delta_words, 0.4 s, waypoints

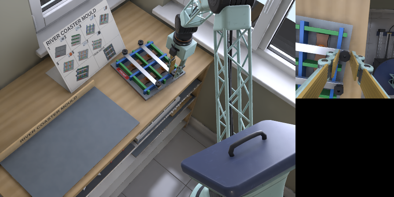R 266 1405 1120, 0 100 0, 68 0 -73, 32. Camera 2289, 8 83 56, 100 -9 0

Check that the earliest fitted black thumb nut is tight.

R up 3 tipaway 0 open 10
